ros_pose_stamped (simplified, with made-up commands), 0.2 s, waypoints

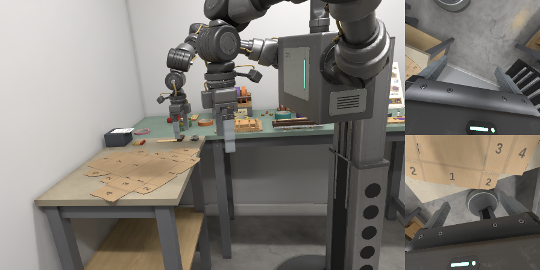R 546 -148 1037, 0 0 -100, -33 -94 0, 110. L 450 359 1155, 0 0 -100, 0 100 0, 110. Base. Camera 547 987 1365, -7 -95 -30, -99 10 -10
right_pose: {position: {x: 0.5462, y: -0.1481, z: 1.0374}, orientation: {x: 0.986, y: -0.166, z: 0.000, w: 0.001}}
right_gripper: {position: 0.1100}
left_pose: {position: {x: 0.4498, y: 0.3589, z: 1.1548}, orientation: {x: 0.000, y: 1.000, z: -0.001, w: 0.001}}
left_gripper: {position: 0.1100}
base: {forward: 0.0000, left: 0.0000, turn_left: 0.000}

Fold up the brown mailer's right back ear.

right_pose: {position: {x: 0.5486, y: -0.1493, z: 1.0364}, orientation: {x: 0.986, y: -0.167, z: -0.002, w: 0.000}}
left_pose: {position: {x: 0.4532, y: 0.3579, z: 1.1537}, orientation: {x: 0.000, y: 1.000, z: -0.001, w: 0.000}}
base: {forward: 0.0269, left: -0.0007, turn_left: -0.057}
